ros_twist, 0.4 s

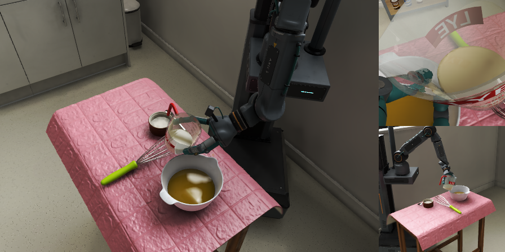R 567 -277 143, 33 -80 -50, -89 -8 -46, 65, tips 0 -20 146, 73 45 144, -13 6 146. Camera 1140 -213 829, -69 -8 -72, -15 99 4

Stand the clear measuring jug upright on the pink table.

twist: {linear: {x: -0.014, y: -0.010, z: -0.008}, angular: {x: -0.21, y: 0.33, z: 0.03}}
gripper: {position: 0.050}
thumb: {thumb_x: 0.000, thumb_y: 0.000, thumb_z: 0.000}
index: {index_x: 0.000, index_y: 0.000, index_z: 0.000}
middle: {middle_x: 0.000, middle_y: 0.000, middle_z: 0.000}
